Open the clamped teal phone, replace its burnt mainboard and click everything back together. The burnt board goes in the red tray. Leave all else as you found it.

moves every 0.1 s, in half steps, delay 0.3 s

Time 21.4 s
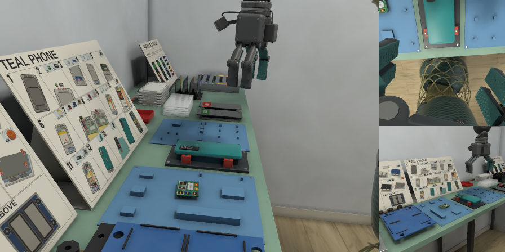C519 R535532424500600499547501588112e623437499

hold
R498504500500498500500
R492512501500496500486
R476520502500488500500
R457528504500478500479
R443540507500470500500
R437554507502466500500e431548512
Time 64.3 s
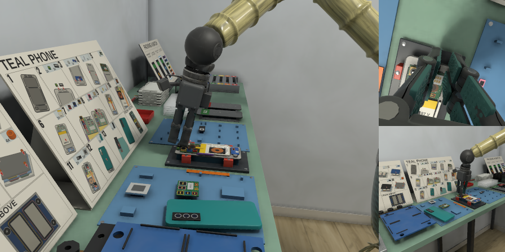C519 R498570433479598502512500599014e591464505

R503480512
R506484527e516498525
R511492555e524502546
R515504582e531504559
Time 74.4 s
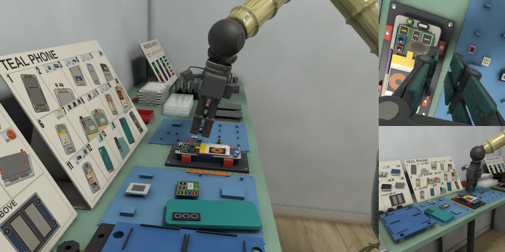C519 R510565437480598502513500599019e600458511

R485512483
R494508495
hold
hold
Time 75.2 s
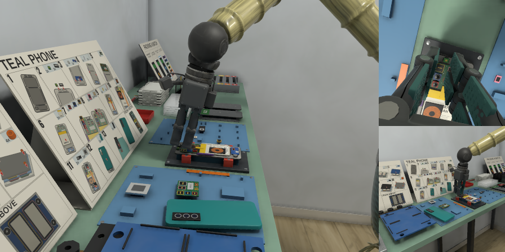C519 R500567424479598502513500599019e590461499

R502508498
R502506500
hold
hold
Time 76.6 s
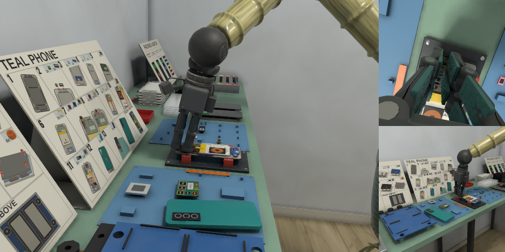C519 R500570424479598502513500599010e589462498

R509482515
R517486532
R533490559
R547496580e552488571
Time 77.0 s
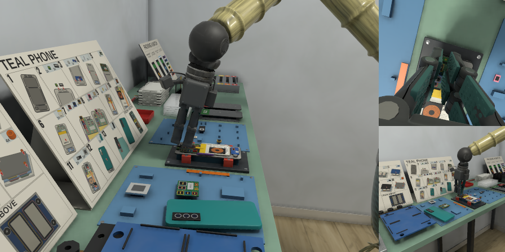C519 R500566425479598502513500599010e590461499

R554498593e559494583
R554502599e563494580
R554508597e564496576
R552516591e558502569
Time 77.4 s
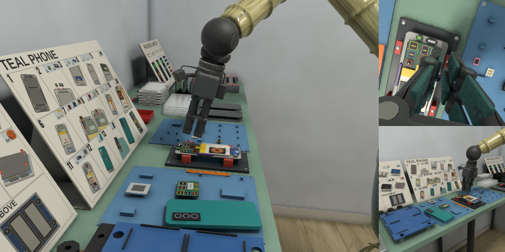C519 R508565438479598502513501599010e598458509

R544526576e545506556
R531530555
R516524529
R505516510
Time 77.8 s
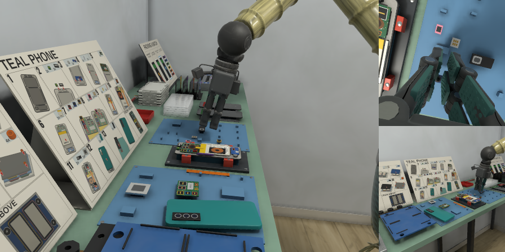C519 R519567459479598502513501599010e612458526

R502508500
R500504498
hold
hold
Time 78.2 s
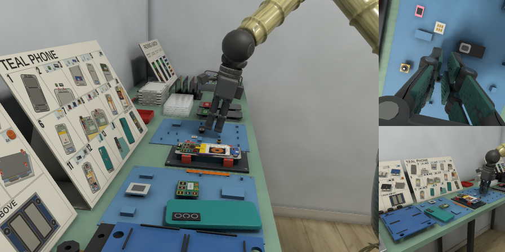C519 R522572464479598502513500599010e615459531

R500504500
R500510500
R500510500
R500508500
R500504500
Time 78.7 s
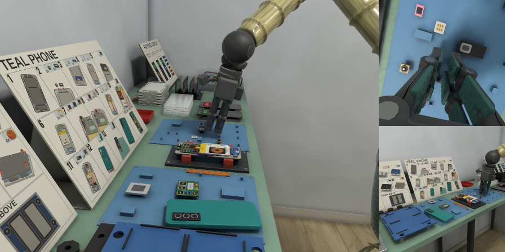C519 R522573464479598502513500599010e615459531

R500502500
hold
R500502500500500500510
R500502500500500500507
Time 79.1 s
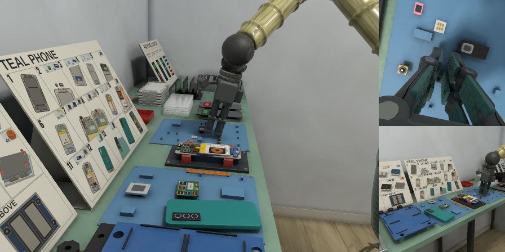C519 R522575464479598502513500599010e614459531

hold
hold
hold
hold
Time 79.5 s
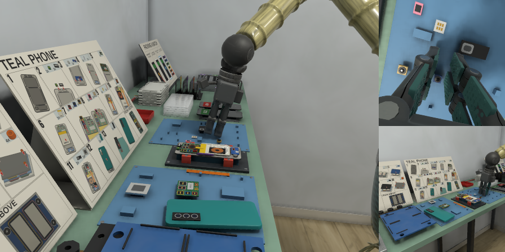C519 R522575464479598502513500599018e614460531

R500494498
R500488498
R496480496e504500504
R493474487
R485472467
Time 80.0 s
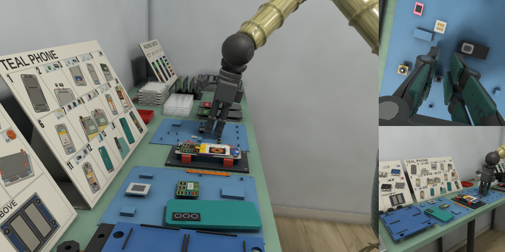C519 R522574464479598502513500599018e614459530

R473470443
R462474424e458494448
R457480414e449500441
R453488412e446502433
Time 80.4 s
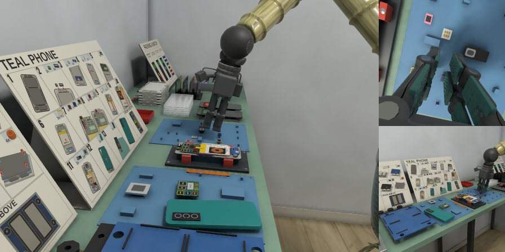C519 R520569459479598502513500599018e614458529

R454494410e446504431
R456500410e446508431
R459504418e451510436
R469508435e462510449
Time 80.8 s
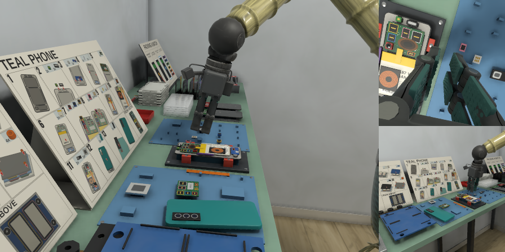C519 R511565441480598503513500599018e604458516

R480512456e473510466
R490510479
R497508494
hold
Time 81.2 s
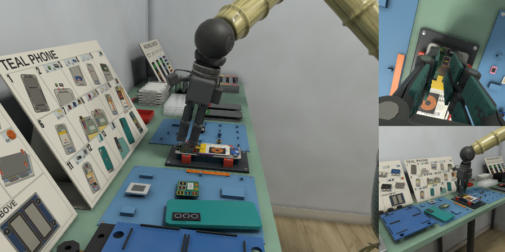C519 R503566425480598503513500599018e593460502

R500502500
hold
hold
R500504500
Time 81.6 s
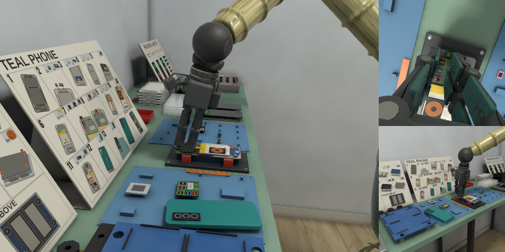C519 R502567424479598502513500599018e591461499

R500510500
R500512500
R500508500
R502504500
R502502500
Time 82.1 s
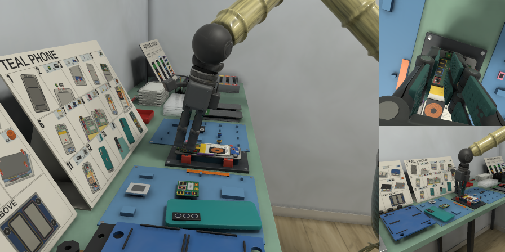C519 R502569424479598502513500599018e590461499

hold
R500500500500500500482
hold
hold
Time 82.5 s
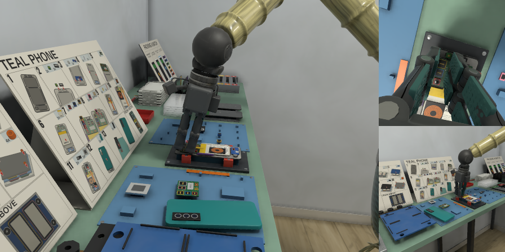C519 R502570424479598502513500599018e590461499

hold
hold
hold
R500496500
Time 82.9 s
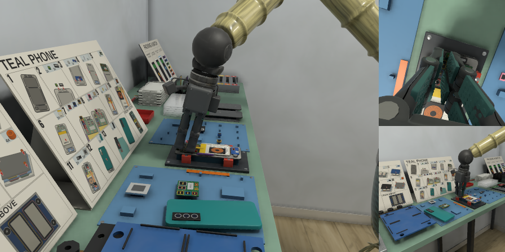C519 R502570424479598502513500599009e590461499

R500490500
R500484500
R502482502
R507482515
R513484533e521496534
R525490562e533496557
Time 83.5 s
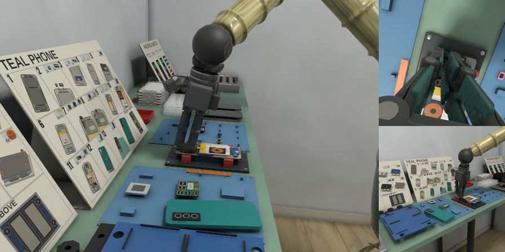C519 R502568424479598502513500599009e591461499

R533496587e546494572
R538498600e555494579
R541500602e559496579
R541500602e562500578
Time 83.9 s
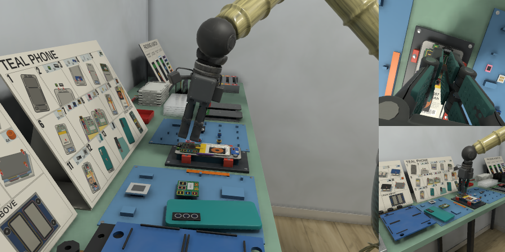C519 R505565431479598502513500599009e596459506

R541502604e562502576
R539510602e560508571
R538516598e556512567
R531524579e544516554
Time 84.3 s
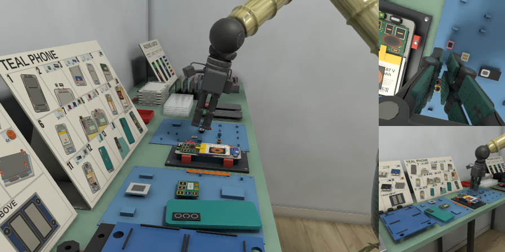C519 R513565453479598502512501599009e608458523

R521528556
R510524529
R503518510
hold
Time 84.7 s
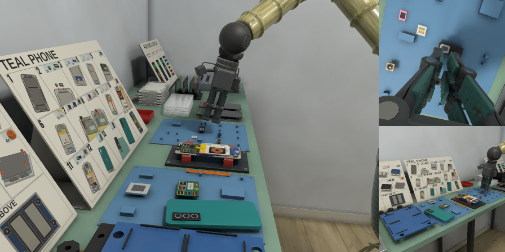C519 R521568473479598502512501599009e620461538

hold
hold
R500506500
R500510500500498502500
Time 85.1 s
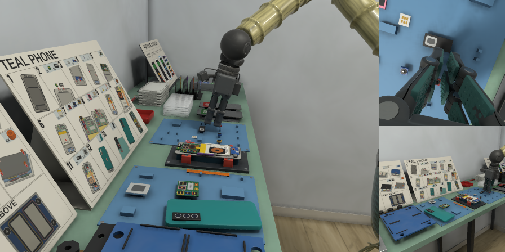C519 R523572477479598502513500599009e621462540

R500512498
R500508498500500500500
R500504500
R500502500
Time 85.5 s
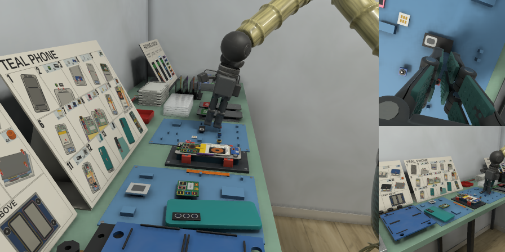C519 R523574478479598502512500599009e621463540

hold
R500502500500500500510
R500502500500500500506
hold
hold
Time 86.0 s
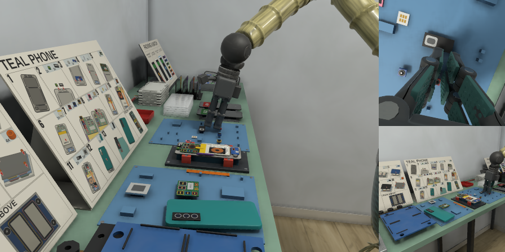C519 R523575477479598502512500599009e620463540

hold
hold
R500494500
R498486498
R497478492
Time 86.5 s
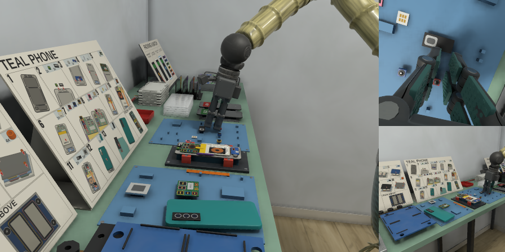C519 R523575477479598502512500599015e620463540

R494472479e499494492
R484468454e482490474
R472468427e464484453
R464474407e449484435
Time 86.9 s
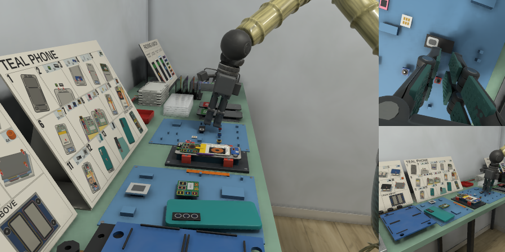C519 R522572476479598502512500599015e621462539

R463482398e442488429
R463492396e440492427
R463498398e440498425
R463502396e442502425
